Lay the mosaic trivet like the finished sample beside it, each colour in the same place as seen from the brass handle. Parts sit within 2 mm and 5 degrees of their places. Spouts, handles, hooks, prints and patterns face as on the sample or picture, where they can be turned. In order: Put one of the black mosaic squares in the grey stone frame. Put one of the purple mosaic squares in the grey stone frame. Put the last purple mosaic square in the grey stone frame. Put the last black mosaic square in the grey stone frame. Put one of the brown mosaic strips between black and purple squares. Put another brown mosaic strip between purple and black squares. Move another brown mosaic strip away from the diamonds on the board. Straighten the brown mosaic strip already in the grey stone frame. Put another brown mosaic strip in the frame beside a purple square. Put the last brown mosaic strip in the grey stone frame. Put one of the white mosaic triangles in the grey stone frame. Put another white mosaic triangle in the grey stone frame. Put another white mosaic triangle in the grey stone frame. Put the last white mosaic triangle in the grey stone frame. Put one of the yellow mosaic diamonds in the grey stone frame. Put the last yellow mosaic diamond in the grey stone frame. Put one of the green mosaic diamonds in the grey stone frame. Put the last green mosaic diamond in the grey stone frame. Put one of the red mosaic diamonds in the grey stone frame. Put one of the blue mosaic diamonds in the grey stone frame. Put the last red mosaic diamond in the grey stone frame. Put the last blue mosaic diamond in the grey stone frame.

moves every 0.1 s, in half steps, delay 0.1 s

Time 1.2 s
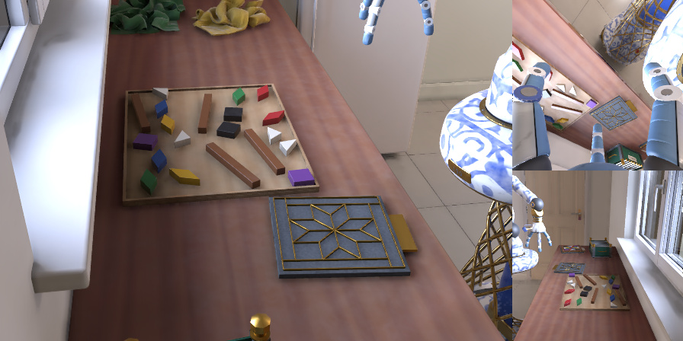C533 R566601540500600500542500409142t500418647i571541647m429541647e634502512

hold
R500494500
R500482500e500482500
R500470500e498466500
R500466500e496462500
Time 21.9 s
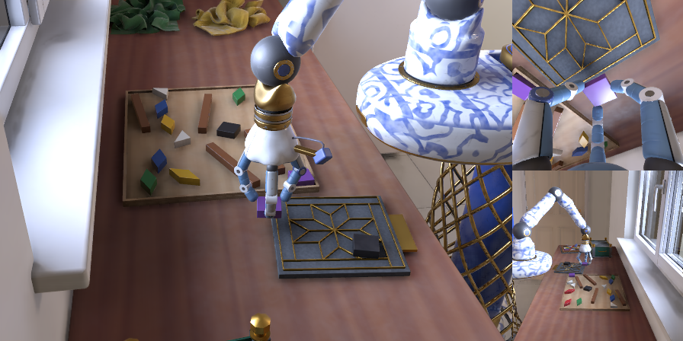C533 R511651460500600501414500448046t500469646i526515646m473515646e558525481

R559512439
R542514456499496498500
R523510475498498501500
R509506490
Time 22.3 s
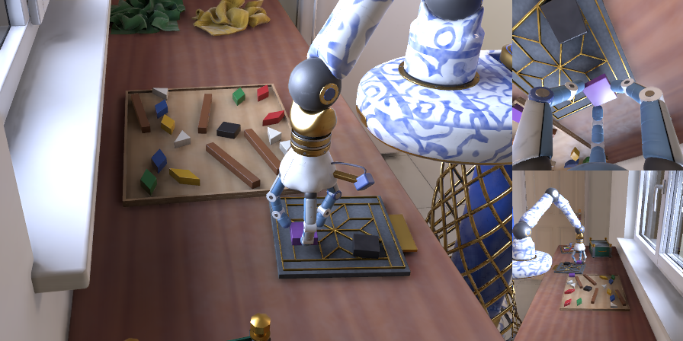C533 R522653447500600501416501445046t500469646i526515646m473515646e566527475

hold
hold
hold
R498508501
R498516501
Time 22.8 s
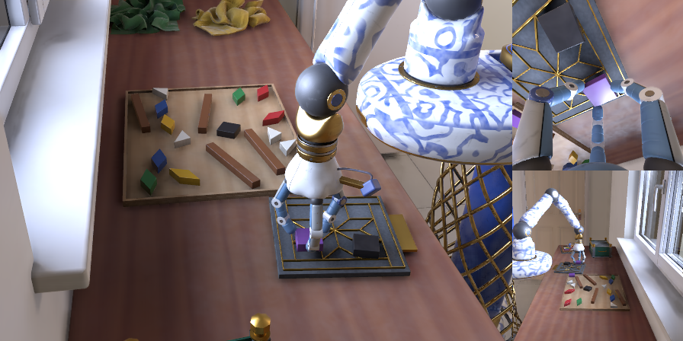C533 R524654445500600500417500445046t500469646i526515646m473515646e566527474

R499520498
R500518500i493498498
R501514502
R500508500
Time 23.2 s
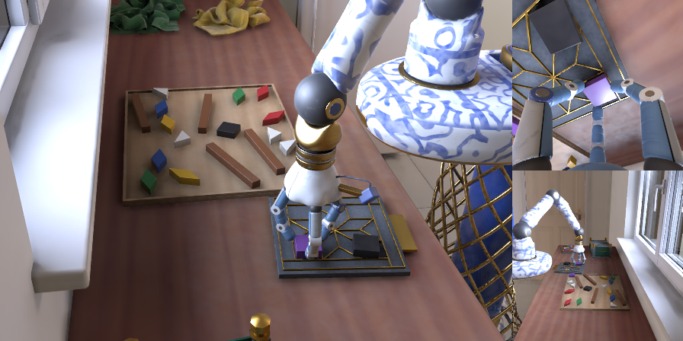C533 R524658445500600500417500445046t500469646i526515646m473515646e565530473

hold
R498500501
hold
hold
Rt500504499i495498499m505497499
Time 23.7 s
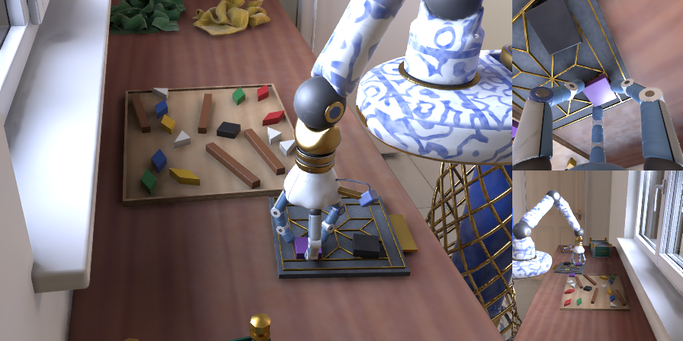C533 R524659445500600500417500445046t500469646i526515646m473515646e564530473

R500498500t500501500i498499500m502499500
R500488500t500499500i501500500m499500500
R499478503500498500500t500499500i501501500m499501500
R501470515500494500500t500498500i502501500m498501500e513478512
R502468531500490500500t500498500i502502500m498501500
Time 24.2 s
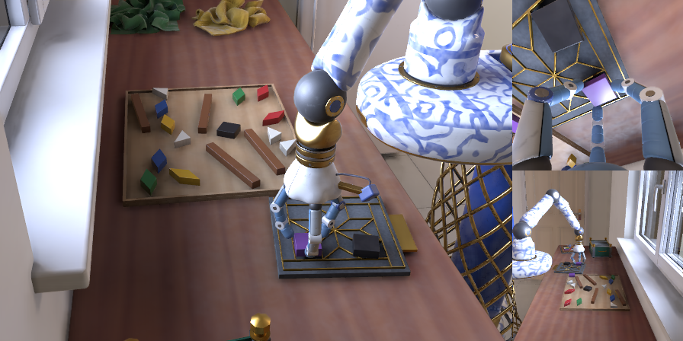C533 R524656445500600500417500444049t500467647i527516646m472516647e565529474

R502470561500480500500t500494500i505503500m495503500
R502476590500470500500t500494500i506503500m495503500
R504484607500464500500
R504492609502464499500m497502500
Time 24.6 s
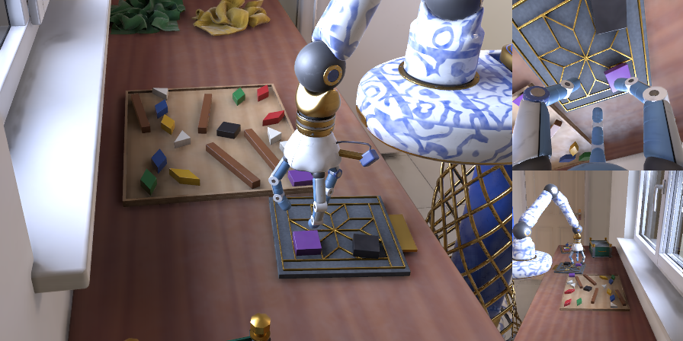C533 R525650460500600499428499431060t500461647i532519646m467519647e565520482

R503500611502462499500t500499500i502501500
R503504611502462499500
R504510609502464499500
R505516598500468500500
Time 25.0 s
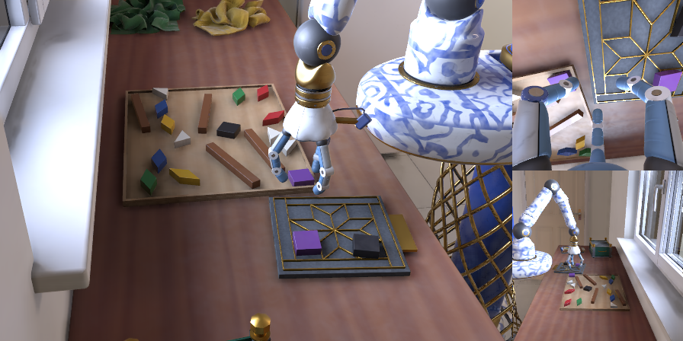C533 R526650483500600500450500414064t500460647i534520646m465520647e558513496

R502522578500474500500
R502524554502482499500
R502518529503490501500
R500510511
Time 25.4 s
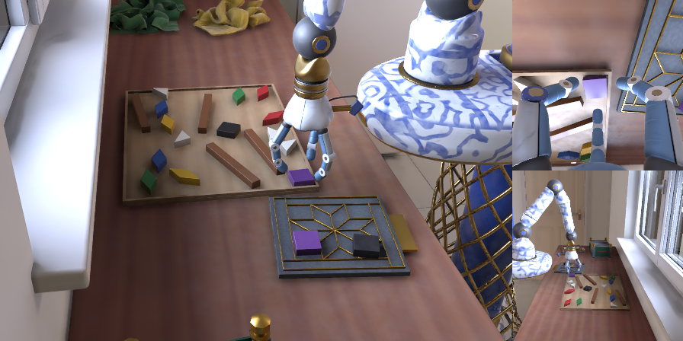C533 R527654498500600500465500406064t500460647i535520646m465520647e550513506

hold
hold
hold
R499512498500492500500t500503500i498499500m502499500
R499524496500484500500t500509500i493496500m507496500
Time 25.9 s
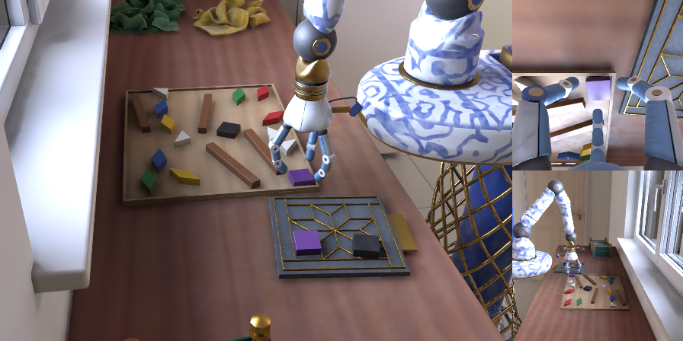C533 R527655498499600500466500406064t500460647i535520646m465520647e549514506

R497522499500488500500t500512500i490494500m510494500
R500512500t500503499i496498499m504497499
R500504500t500502500i499500500m501499500
Rm501500500
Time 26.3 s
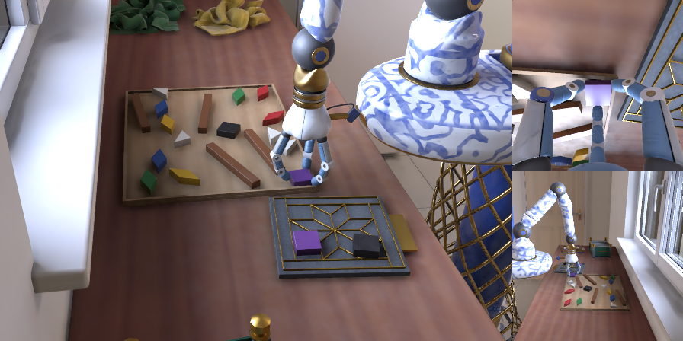C533 R527659498500600500473500404047t500469647i528516647m472516647e545517505

Rt500505499i496497499m505498499
Rt500507498i492495498m508496498
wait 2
R500490500
R502478499
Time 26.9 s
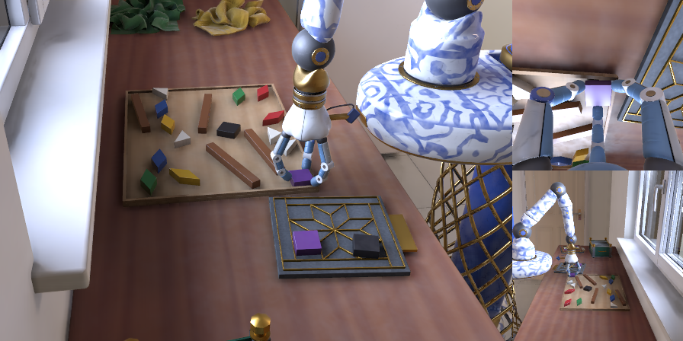C533 R527659498500600500473500404045t500470646i527516646m474515646e545517505

R505470496
R512470487500502500500
R529474469499506498500
R550480449499512498500
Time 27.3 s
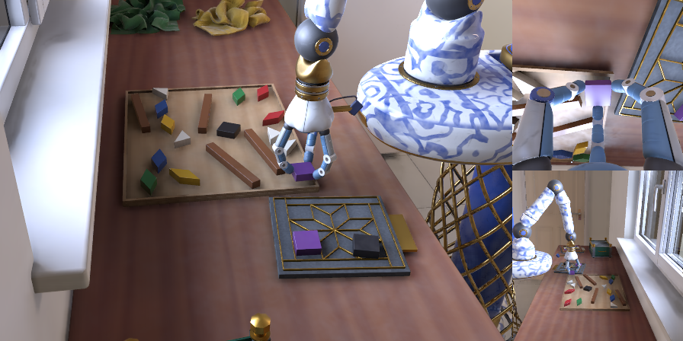C533 R528654497499600500472500404045t500470646i527516646m474515646e550513506

R565486432500514500500
R570490427500514500500
R571498430499514498500
R565504437499514498500
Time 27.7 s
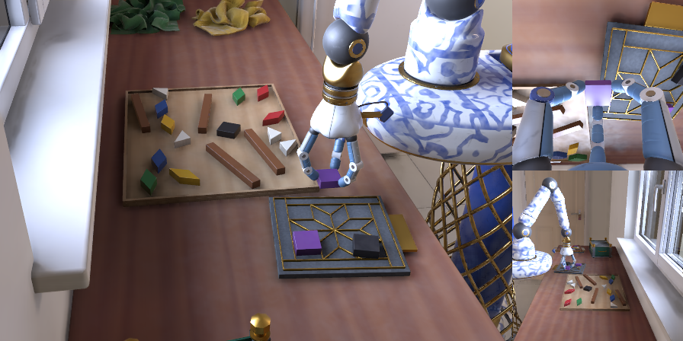C533 R540651484499600500463500407045t500470646i527516646m474515646e562511498

R550510450499512498500
R535512467499508498500
R517508483
R506504494
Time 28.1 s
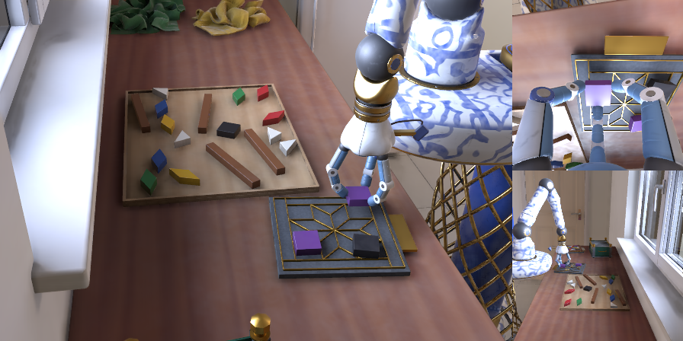C533 R550653474500600500455500410045t500470646i527516646m474515646e569512490

R502502499
hold
hold
R498506501
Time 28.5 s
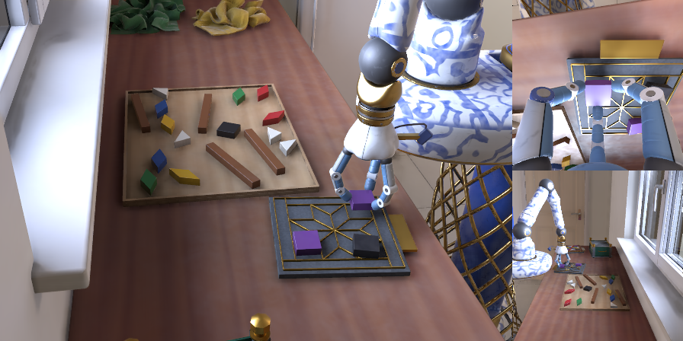C533 R551653473500600500455500411045t500470646i527516646m474515646e569513489

R496510501
R496514501
R498514501
R500516500
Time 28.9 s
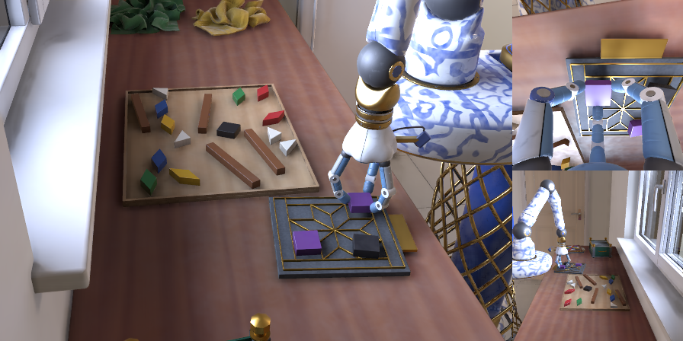C533 R551655473500600500455500410045t500470646i527516646m474515646e567514488

R500514500
R500510500
hold
hold
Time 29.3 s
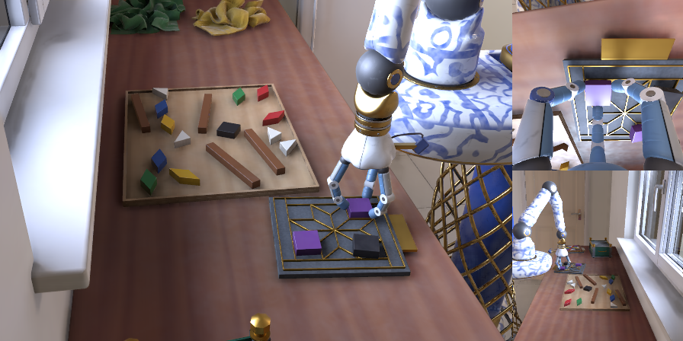C533 R551658473500600500456500410045t500470646i527516646m474515646e565516487

R500500500
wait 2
R500498500t500504499i495496499m504497499
R500496500t500501500i498499500m501499500
R500486500t500499500i501500500m499500500
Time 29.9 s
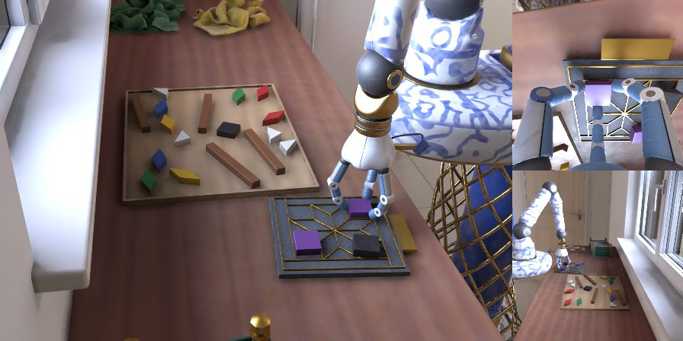C533 R551658473500600500455500410045t500470646i527516646m474515646e565516487

R499476503t500499500i501501500m499501500
R488472513501502502500t500498500i502501500m498501500
R474474528501504502500t500498500i502501500m498502500e508482523
R452476549500508500500t500494500i505503500m495503500
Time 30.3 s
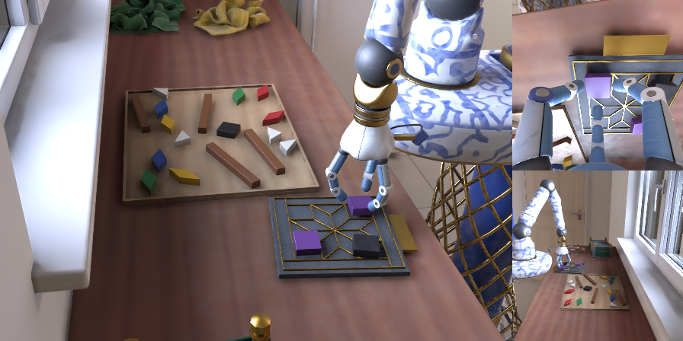C533 R550654474500600500455500411048t500469647i529517647m473516646e568513489

R431480569500512500500t500492500i505503500m494504500
R420486581500512500500i504502500
R419492584500512500500m496502500
R422494585502514499500
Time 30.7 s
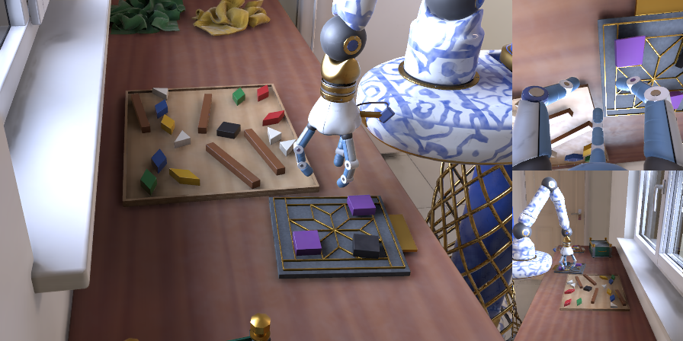C533 R535650489500600499448499415063t500460647i534520647m467520647e561510499

R422496587503514501500
R422498587501514502500
R425500588501512502500
R426502590503512501500
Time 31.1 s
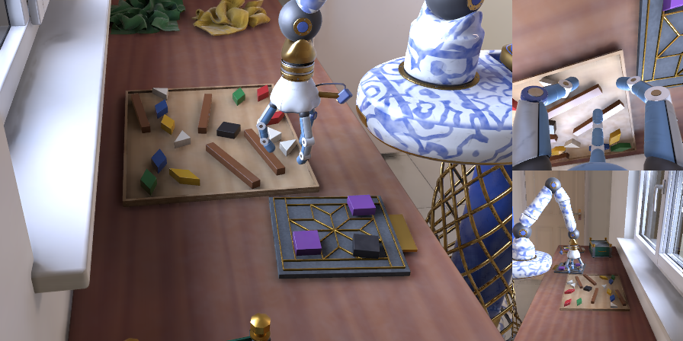C533 R519649507500600499440500420064t500460647i534520647m465520647e551511510

R427502587503514501500
R428504589501514502500
R428508591500514500500e457526541
R431512588500514500500e458530536
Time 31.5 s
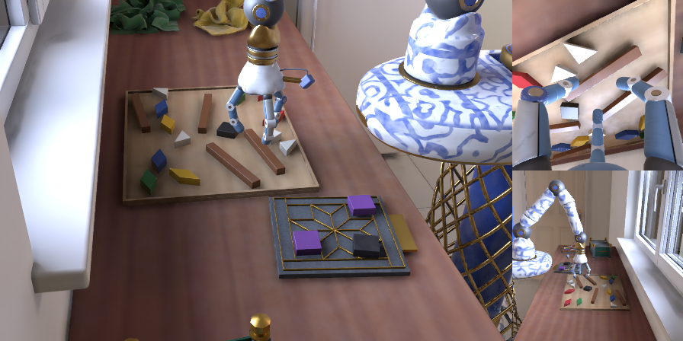C533 R504650526500600500432500427064t500460647i534520647m465520647e542514520

R436514582501512502500
R449516567501510502500
R462518549501508502500
R479514524
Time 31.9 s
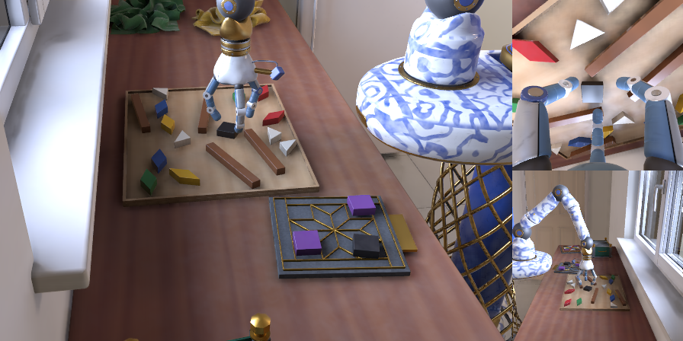C533 R492653541501600500426500432064t500460647i534520647m465520647e534521528

R493508509
hold
R500502500
hold
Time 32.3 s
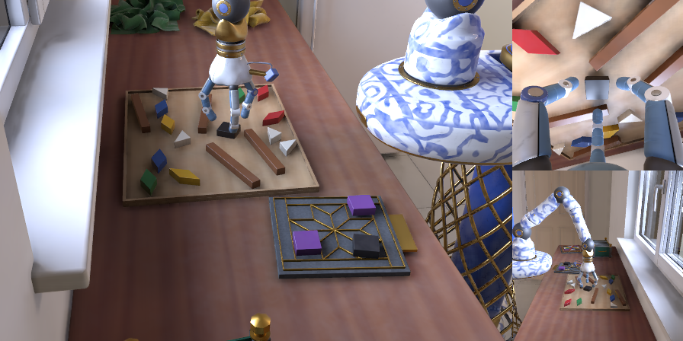C533 R490655543500600500425500433064t500460647i534520647m465520647e531523530

hold
R501514502t500503500i497498500m502499500
R501530502500498500500t500508500i493495500m507496500
R501528502t500512500i490494500m510494500
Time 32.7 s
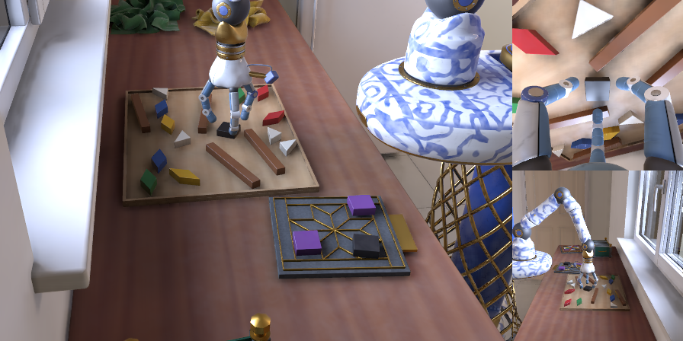C533 R490657544500600500426500433062t500461647i533519647m466520647e531524530

R500514500t500503499i497498499m503498499
R500504500t500506499i492495498m508495498
Rt500505498i493495497
hold
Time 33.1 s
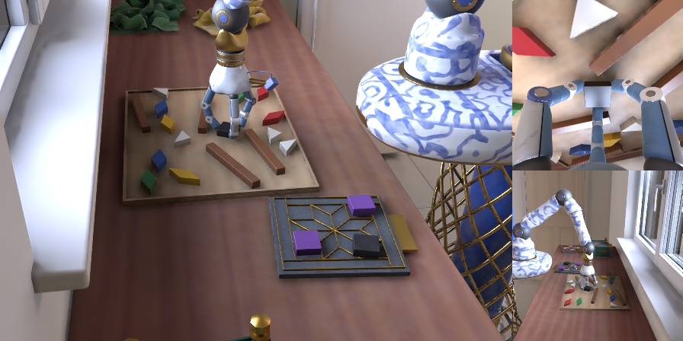C533 R490660544500600500426500433047t500469646i527516646m473515646e528526531

Ri494496498
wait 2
R500488500
R501476497
R506468487500498500500
R513470472500496500500
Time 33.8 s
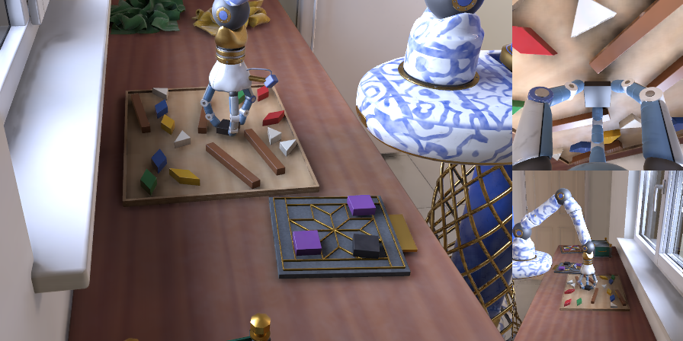C533 R490658544500600500426500433046t500469646i526516646m473515646e530525531

R527472444500492500500
R539476418500488500500
R548482401500486500500
R550488395499484498500
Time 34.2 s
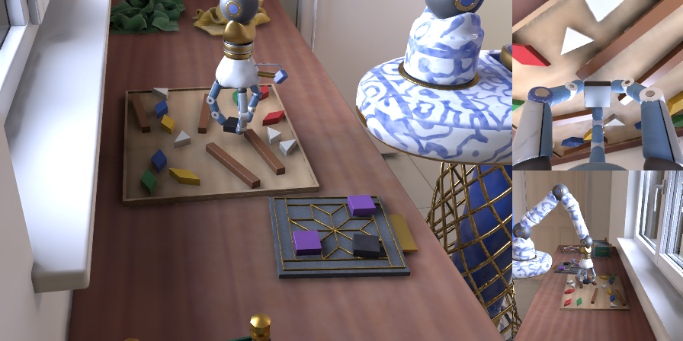C533 R495652533499600500430499429046t500469646i526516646m473515646e536519525

R550492395499484498500i495495498
R550494395499484498500e537488436
R550496395500486500500e537492436
R550498395500486500500e537496442
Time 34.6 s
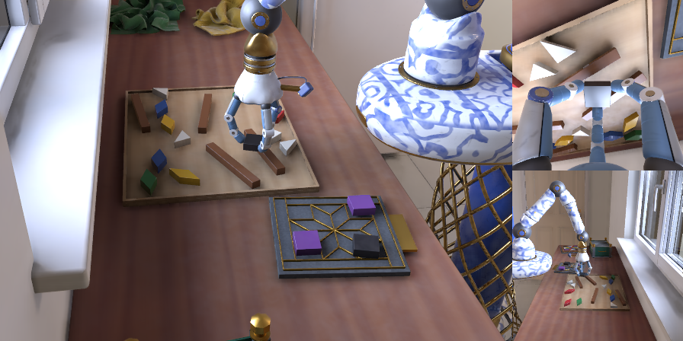C533 R504650514500600500437500422046t500469646i527515646m474515646e544515512

R548500396499484498500
R551502397499484498500
R551506397500486500500
R547510405500486500500
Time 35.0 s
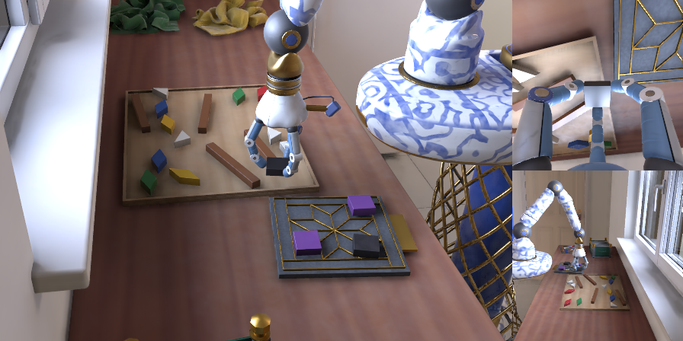C533 R516650489500600501447500415046t500469646i527515646m474515646e552515500

R536514422497488499500
R527516444497492499500
R515512469
R507508489500498500500
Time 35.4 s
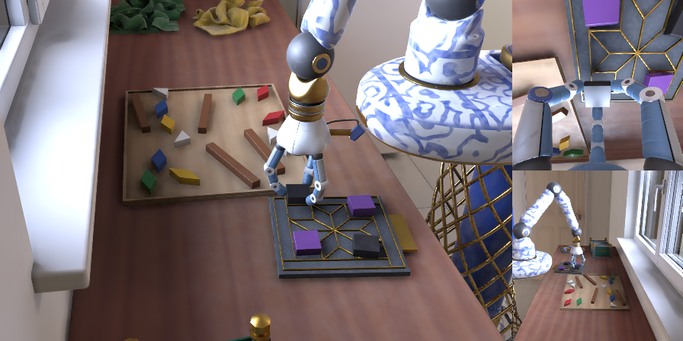C533 R523653472500600500455500411046t500469646i527515646m474515646e557518491

hold
hold
hold
R499504498
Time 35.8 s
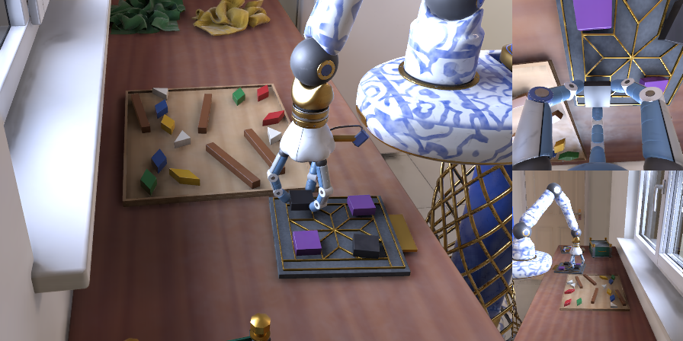C533 R524654471500600500455500410046t500469646i527515646m474515646e557519490

R497510499
R498514501500502500500
R500516500
R500516500
